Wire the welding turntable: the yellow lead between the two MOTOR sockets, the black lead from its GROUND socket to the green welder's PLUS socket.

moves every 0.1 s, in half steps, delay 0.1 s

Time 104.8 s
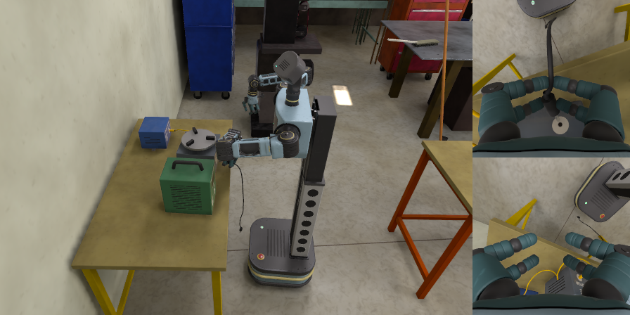C540 R528783705494600497548500412034t519475609i519525610m481525609r481474610e608717707 L498814612490599505461501408000t519507608i519492607m481483609r481514608e495730539

hold
hold
hold
hold
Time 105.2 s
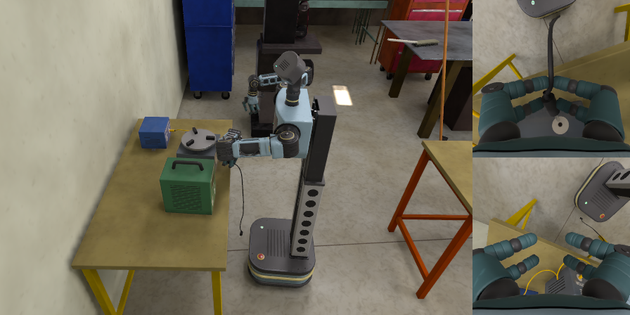C540 R528783705494600497548500412034t519475609i519525610m481525609r481474610e608717707 L498814612490599505461501408000t519507608i519492607m481483609r481514608e495730539

hold
hold
hold
hold
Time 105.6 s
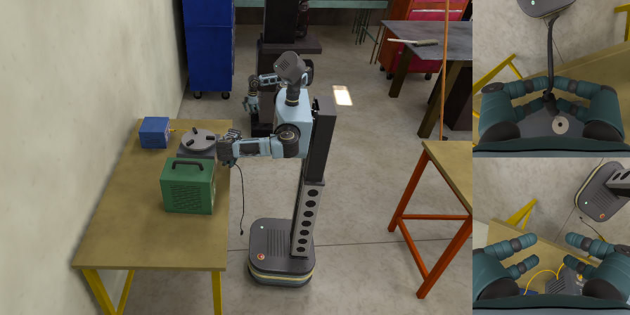C540 R528783705494600497548500412034t519475609i519525610m481525609r481474610e608717707 L498814612490599505461501408000t519507608i519492607m481483609r481514608e495730539

hold
hold
hold
hold
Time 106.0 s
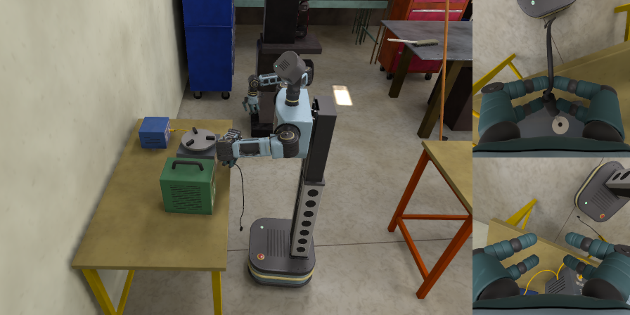C540 R528783705494600497548500412034t519475609i519525610m481525609r481474610e608717707 L498814612490599505461501408000t519507608i519492607m481483609r481514608e495730539

hold
hold
hold
hold
